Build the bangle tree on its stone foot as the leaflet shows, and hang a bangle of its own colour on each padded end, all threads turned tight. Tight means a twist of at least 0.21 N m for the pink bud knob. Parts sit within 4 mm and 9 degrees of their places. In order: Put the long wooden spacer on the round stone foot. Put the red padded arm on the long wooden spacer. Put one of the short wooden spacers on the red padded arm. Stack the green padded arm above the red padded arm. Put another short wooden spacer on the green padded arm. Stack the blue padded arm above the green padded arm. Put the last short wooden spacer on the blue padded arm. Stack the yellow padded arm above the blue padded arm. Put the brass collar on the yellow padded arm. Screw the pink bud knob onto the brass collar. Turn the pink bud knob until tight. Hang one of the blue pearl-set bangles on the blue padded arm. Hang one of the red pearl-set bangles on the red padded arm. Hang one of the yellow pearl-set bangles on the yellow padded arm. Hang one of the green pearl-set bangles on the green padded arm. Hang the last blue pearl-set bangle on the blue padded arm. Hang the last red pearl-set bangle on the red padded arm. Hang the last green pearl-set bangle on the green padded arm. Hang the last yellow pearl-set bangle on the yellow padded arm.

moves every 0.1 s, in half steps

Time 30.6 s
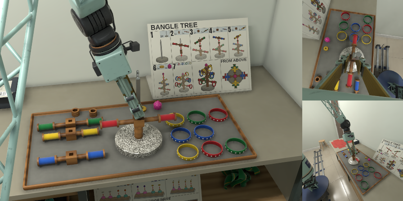C534 R492669490534594507519500402028e455493415

R500510500
R500506500500500500516
hold
hold
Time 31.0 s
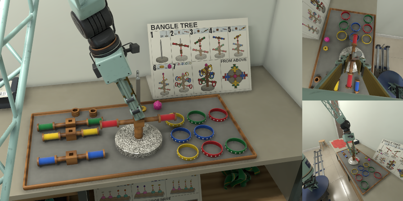C534 R492670490534594507519500402034e455494416

hold
hold
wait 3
R500488500
R497476499
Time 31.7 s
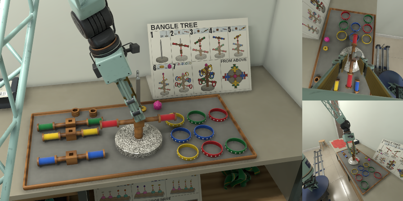C534 R492669490534594507519500402044e455494416

R484468497
R466470496
R436478490
R410492487
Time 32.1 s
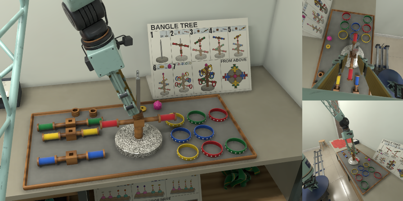C534 R484663488533594507519501402044e450489412

R394508491
R390518496497498499500
R391526505
R392530515498496501500
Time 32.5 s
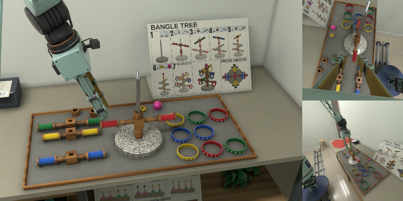C534 R461666487535593507520500402044e435491413

R399536532
R405538548
R417542563500502504500
R424540571
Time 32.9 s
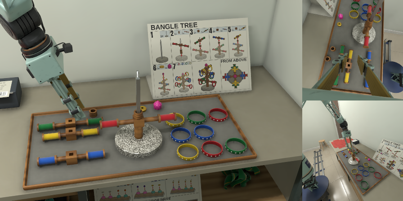C534 R443673495535593507521499402044e423500422

R435534567501502504500
R446528555503502503500
R462516536
R478510521
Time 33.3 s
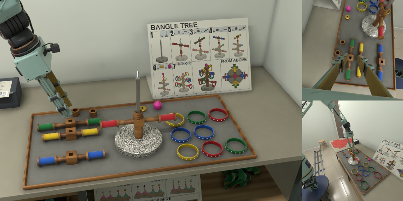C534 R429680508535594505519499402044e415510429

R491504510
R495502504
hold
hold
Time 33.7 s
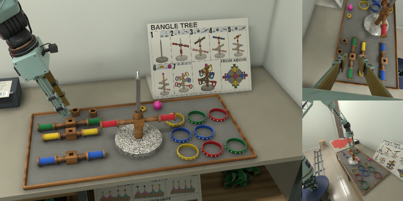C534 R427680509534594507519500402044e415510430

hold
hold
hold
R503508501
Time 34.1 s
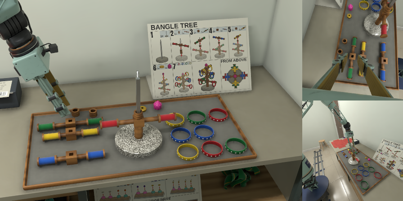C534 R427680509534594507519500402044e415510430

R504516500
R507534502
R509546501
R510552503
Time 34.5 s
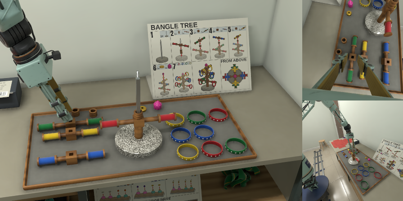C534 R429688509534594507519500402044e415514433

R509546501
R507532502501500502500
R504522500501500502480
R502510499
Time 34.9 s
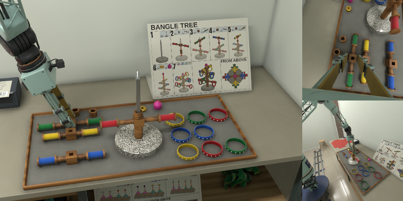C534 R430695510533594506519500402044e416519437

R500502500500500500500
hold
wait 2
R500500500
hold
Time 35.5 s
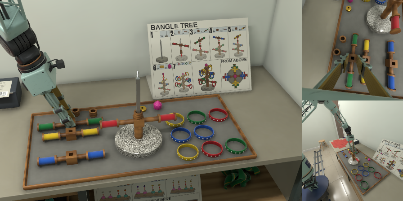C534 R430695510533594506519500402033e416519437

hold
R500488500
R502472499
R509446495501506502500
R518428491501514502500
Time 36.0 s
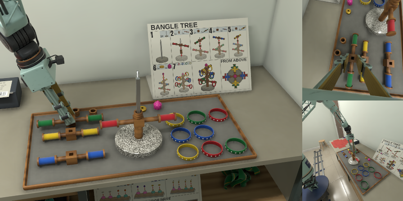C534 R431689509533594507518501402033e417515434

R527418488501524504500
R534420483501532504500
R540426481501536504500
R542430480501538504500
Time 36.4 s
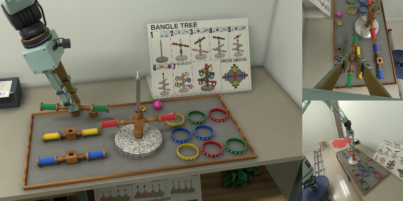C534 R438672506531595502497504400033e423504426

R544432479501540504500
R546432481501540504500
R548432480500538504500
R547432478499538503500
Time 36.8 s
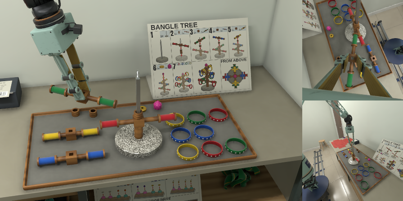C534 R446659502528596497472505404033e432496419

R547434478499540503500
R550434479498540501500
R552436480496538501500
R552436480496538501500
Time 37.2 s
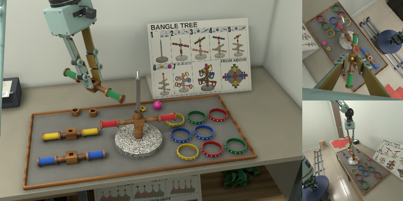C534 R458643497522597489442504418033e440490413

R552440480496538500500
R552442480496538500500
R553446482495538498500
R554450484493540498500
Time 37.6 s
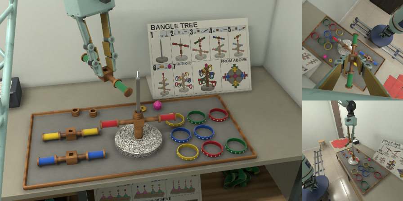C534 R469631493517597481422502438033e448487409

R555454486493538498500
R555458488493538498500
R553466489490538497500
R553474493490536497500
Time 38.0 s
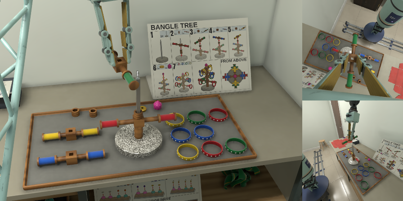C534 R481621490511596473407500463033e456487409

R553488499490530497500
R550496503492524496500
R539506507497514497500
R526510505499506498500
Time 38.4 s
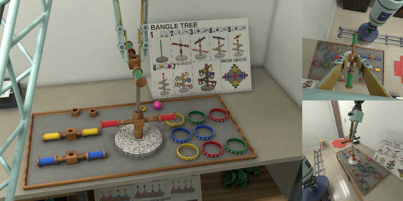C534 R491620490506594467402499481033e464492413

R512506504
R505504502
hold
hold
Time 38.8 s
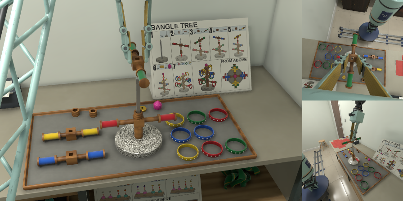C534 R493621491506594467402500481033e464493414

hold
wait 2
R501510502499500498500
R501520502
R501528502
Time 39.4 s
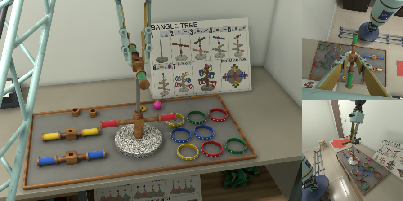C534 R493623491507594467402501481033e464494415

R500530500
R500532500500500500500
R500534500
R500540500
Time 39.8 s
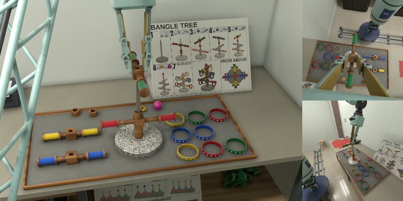C534 R493630491507594466402501481033e465496417

R500548500
R500562500
R500572500
R500578500
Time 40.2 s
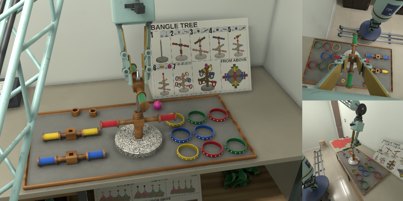C534 R493640491507594466402501481033e466501422

R500578500
R500572500
R500564500
R499546498
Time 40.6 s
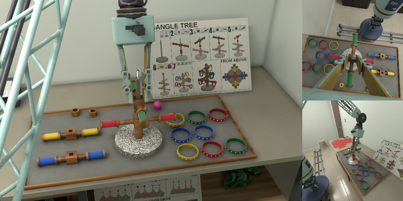C534 R493658491507594466402500481033e467508428

R499526498
R499512498
R500506500500500500511
hold
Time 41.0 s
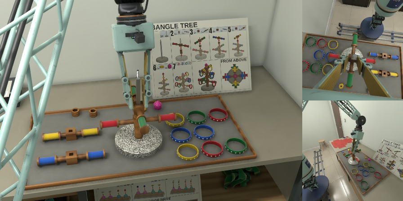C534 R493662491507594467402501481033e467509429

hold
hold
hold
hold
R500488500
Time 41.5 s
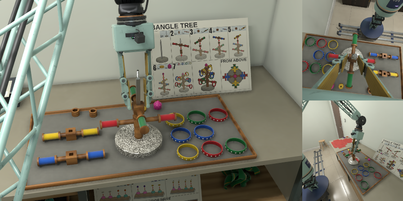C534 R493662491507594466402501481044e467510429

R501478502
R498472511
R495476526
R489480549501500502500
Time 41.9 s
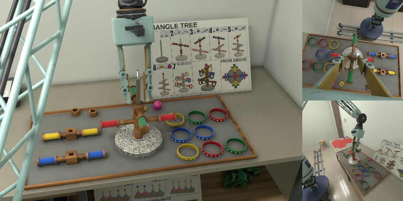C534 R492657494507594466402501481044e466508428

R482482571504498505500
R470482586510496509500
R458482588515496511500
R447490575519494510500
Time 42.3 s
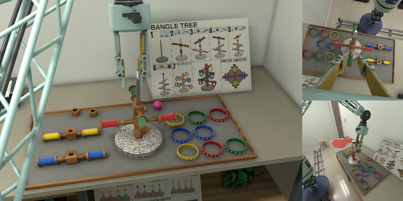C534 R486653510503596472402496479044e465514433

R437506560519490510500
R426526543520488507500
R422548536522486507500
R419564528521486505500
